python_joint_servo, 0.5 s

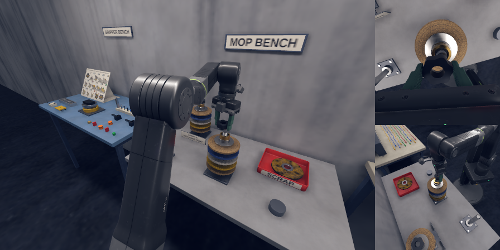R joints 59 37 46 0 97 -157, 302 -534 289, 0 0 -100, -99 -14 0, 54. Torso joints 346. Camera -96 -56 633, 71 -51 -50, -58 -81 0
arm.servo_j([1.034, 0.640, 0.811, 0.004, 1.689, -2.745])
arm.gripper.move(0.054)
torso.move(0.346)

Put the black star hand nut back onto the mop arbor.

arm.servo_j([1.059, 0.662, 0.801, 0.005, 1.680, -2.889])
arm.gripper.move(0.044)
